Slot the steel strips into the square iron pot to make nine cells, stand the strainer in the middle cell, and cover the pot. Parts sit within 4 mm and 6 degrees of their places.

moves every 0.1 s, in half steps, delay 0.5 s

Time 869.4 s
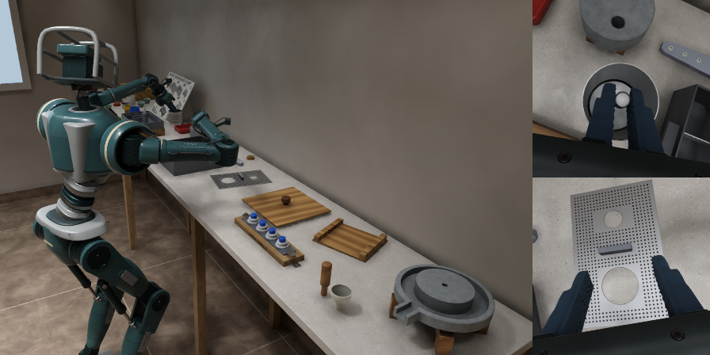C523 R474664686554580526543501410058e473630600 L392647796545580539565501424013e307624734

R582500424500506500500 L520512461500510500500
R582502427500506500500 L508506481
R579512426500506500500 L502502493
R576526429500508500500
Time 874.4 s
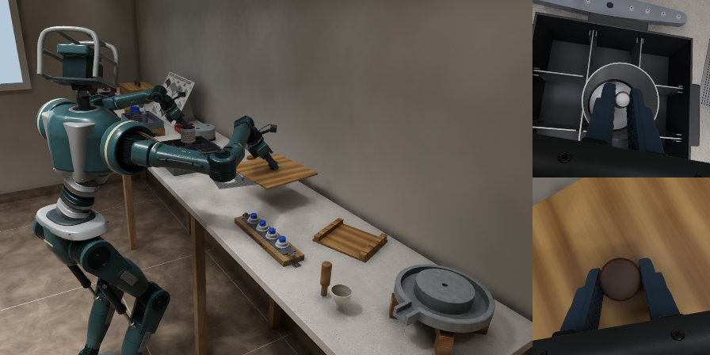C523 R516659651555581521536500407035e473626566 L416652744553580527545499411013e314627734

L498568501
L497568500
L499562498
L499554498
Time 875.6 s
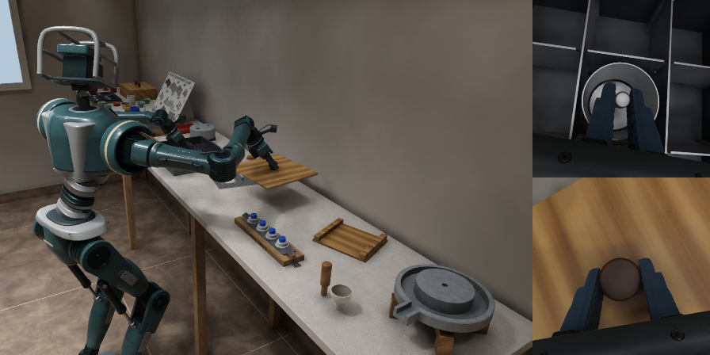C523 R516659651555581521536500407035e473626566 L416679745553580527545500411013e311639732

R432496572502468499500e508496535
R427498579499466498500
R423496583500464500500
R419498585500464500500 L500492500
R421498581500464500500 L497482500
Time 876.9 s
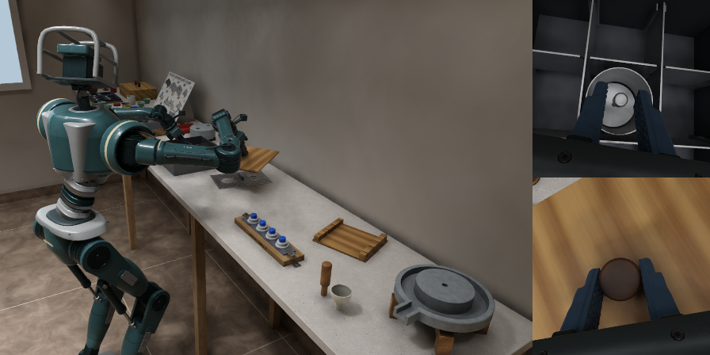C523 R478659691533580549583500445035e475628594 L414670745555580526542501409027e308634733

R420496579500464500500 L425422499503528485500
R420498577500464500500 L430428499502526486500
R422496578503464500500 L442438498501522489500
R422496578503464500500 L455452498500518490500
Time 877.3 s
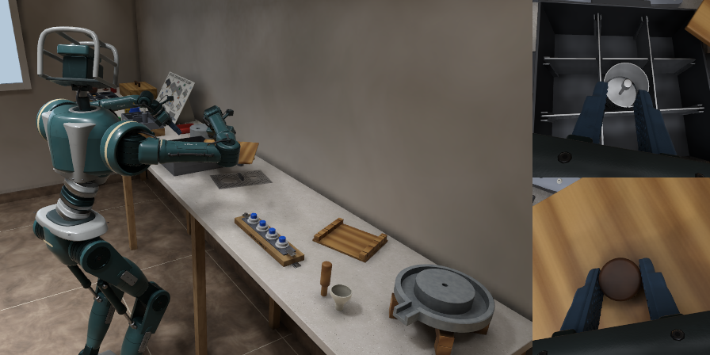C523 R460659709518581556595500470035e471628609 L401652745565574518527500404027e290629732

R424500574500466500500 L472470500498512494500
R430502569500468500500 L486486501499506498500
R443504556502474499500 L494494499
R458504541502482499500
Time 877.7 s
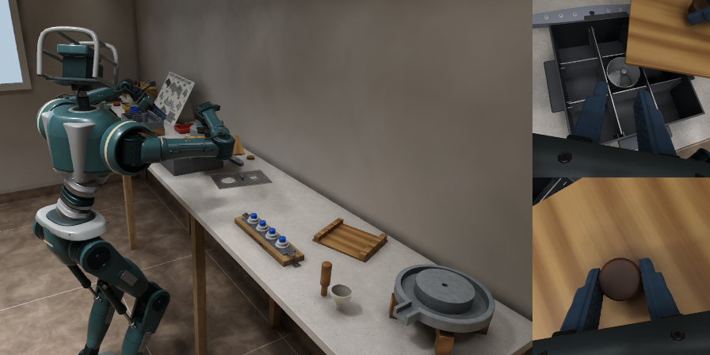C523 R443659726502581559600500497035e464628625 L385636745575566506508500400027e274626726

R478502520500490500500
hold
R502498499
hold
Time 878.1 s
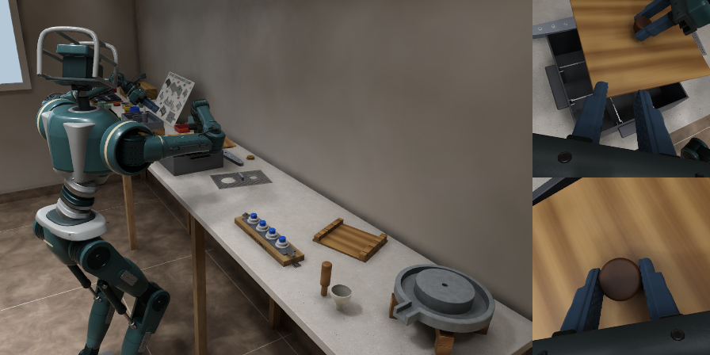C523 R427660741487581557597500522035e453628640 L380631744577563500500500400027e271625725

R499498498
R487502500
R477508500
R466514502
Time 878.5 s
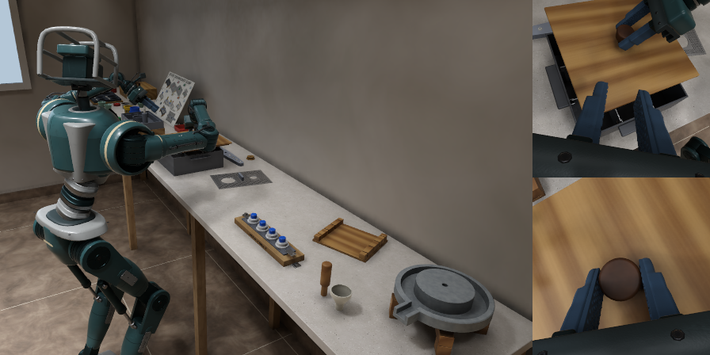C523 R423660746483581556596500529035e450629643 L380631744577564500500500400027e271625725

R464516500500502500500
R467518501
R479518499
R489518499
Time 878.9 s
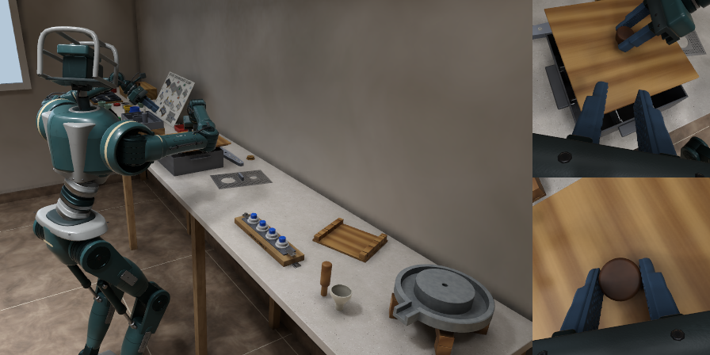C523 R420662746483581556596500528035e449629643 L380631744577564500500500400027e271625725

R497516500
R500512500
R500510500
hold
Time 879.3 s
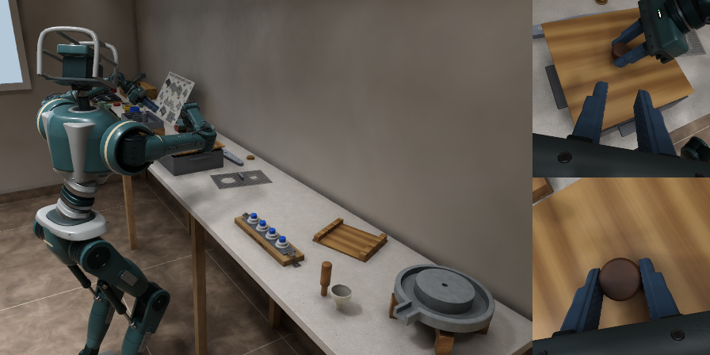C523 R414666746484581556596500527035e447631644 L380631744577564500500500400027e271625725

R499508498500500500500
hold
hold
R499510498497500500525
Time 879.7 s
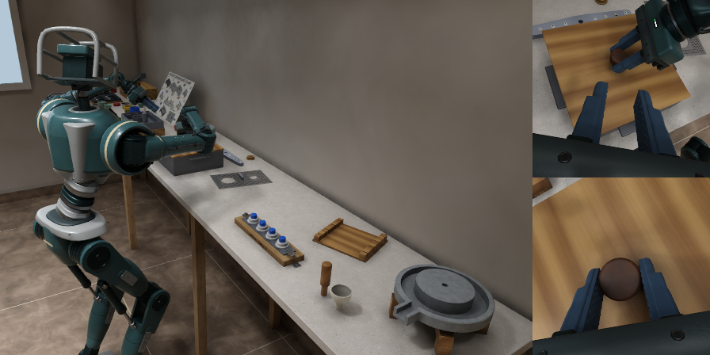C523 R413668746484581557596500527035e447632644 L380630744577564500500500400027e271625725

hold
hold
hold
R500500500500500500500
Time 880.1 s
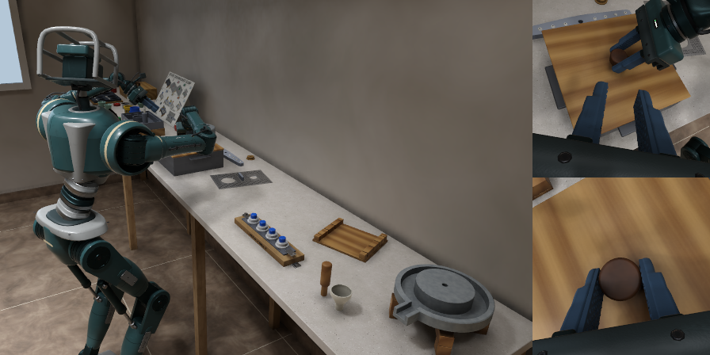C523 R413668746484580557596500527035e448633644 L380631744577564500500500400027e271625725

hold
hold
hold
L497500500
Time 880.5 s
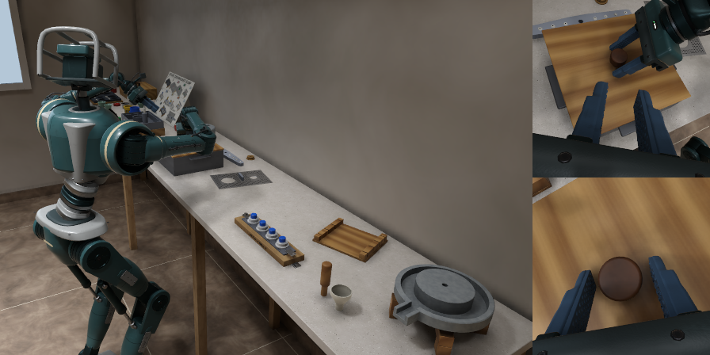C523 R413669746484581557596500527060e447633644 L380631744577564500500500400027e271625725

R500502500 L493500501
R500496500 L483500501
R500486500 L473500501
R502468496 L462500500
R501450489 L456500499
R505434478 L456500499
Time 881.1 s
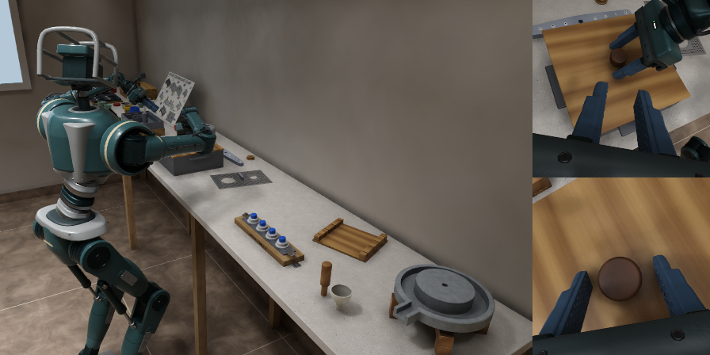C523 R413669746484581557596500527060e447633644 L379631744577564500500500400027e271625725

R511424466 L464500500
R513426459 L477500500
R513438459 L489500499
R509460470 L497500500
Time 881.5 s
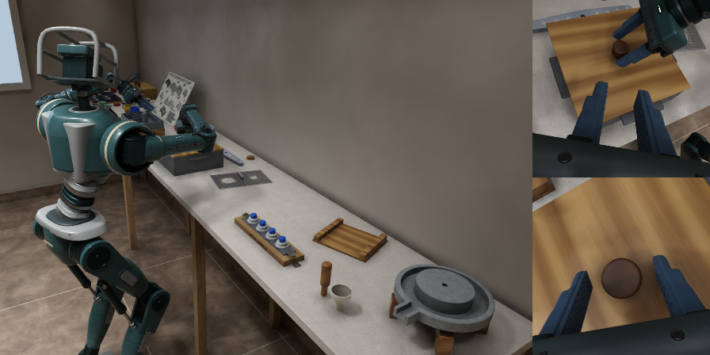C523 R413663745484581557596500527060e448630644 L372631744577563500500500400027e264624721

R503480485
hold
hold
hold
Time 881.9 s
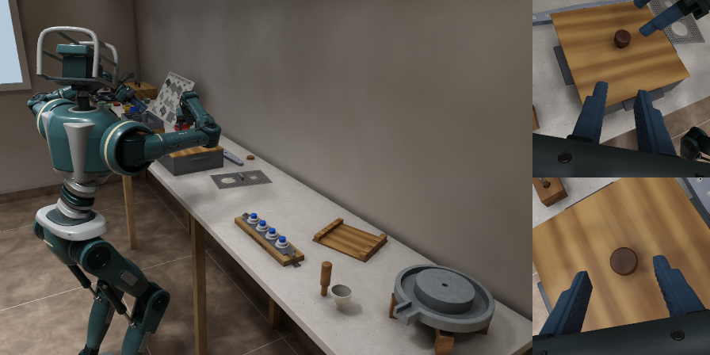C523 R416648737484581557596500527060e454623639 L366631744577563500500500400027e259623717

hold
hold
hold
hold
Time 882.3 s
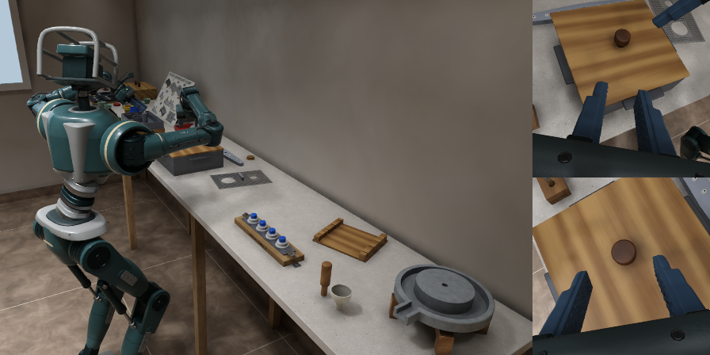C523 R416646735484581557596500527060e455622638 L366631744577564500500500400027e260623717

hold
hold
hold
hold
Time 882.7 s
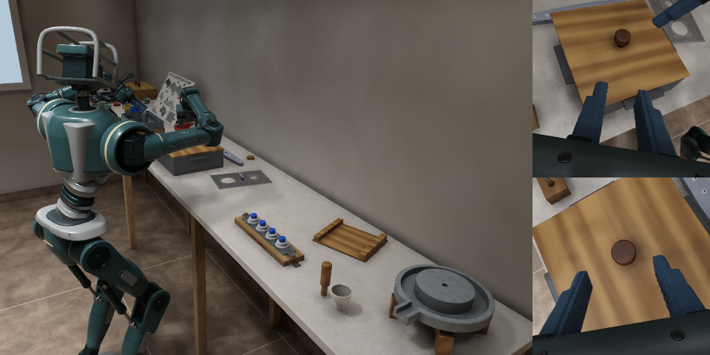C523 R416646735484581557596500527060e455622638 L366631744577564500500500400027e260623717

hold
hold
hold
hold
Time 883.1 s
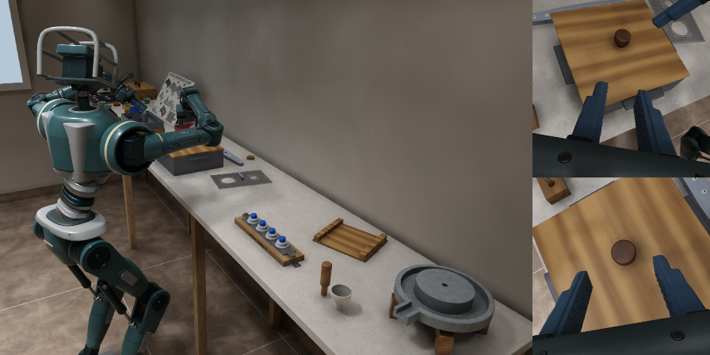C523 R416646735484581557596500527060e455622638 L366631744577564500500500400027e260623717

done
